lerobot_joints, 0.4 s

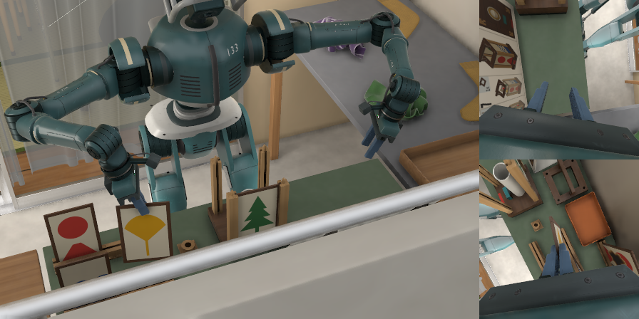R joints 97 64 -80 96 -74 91 -42, 477 -293 281, 11 29 -95, 97 -23 4, 4. L joints 104 79 -103 103 -68 89 -86, 384 360 188, -12 -32 -94, -94 34 0, 42. Torso joints 374. Base. Camera 1559 -474 1378, -70 27 -66, 36 93 0
{"right_j1.pos": 97.5, "right_j2.pos": 63.6, "right_j3.pos": -80.1, "right_j4.pos": 96.4, "right_j5.pos": -74.2, "right_j6.pos": 91.1, "right_j7.pos": -41.9, "right_grip.pos": 4, "left_j1.pos": 103.6, "left_j2.pos": 79.2, "left_j3.pos": -102.8, "left_j4.pos": 103.4, "left_j5.pos": -67.6, "left_j6.pos": 88.8, "left_j7.pos": -86.3, "left_grip.pos": 38, "t1.pos": 374.4, "forward.pos": 0.0, "left.pos": 0.0, "turn_left.pos": 0.0}

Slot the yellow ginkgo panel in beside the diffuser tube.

{"right_j1.pos": 108.2, "right_j2.pos": 59.4, "right_j3.pos": -79.1, "right_j4.pos": 105.4, "right_j5.pos": -72.5, "right_j6.pos": 95.5, "right_j7.pos": -12.0, "right_grip.pos": 0, "left_j1.pos": 103.5, "left_j2.pos": 79.2, "left_j3.pos": -102.8, "left_j4.pos": 103.4, "left_j5.pos": -67.7, "left_j6.pos": 88.7, "left_j7.pos": -86.3, "left_grip.pos": 38, "t1.pos": 375.0, "forward.pos": -0.2, "left.pos": -0.1, "turn_left.pos": 0.0}
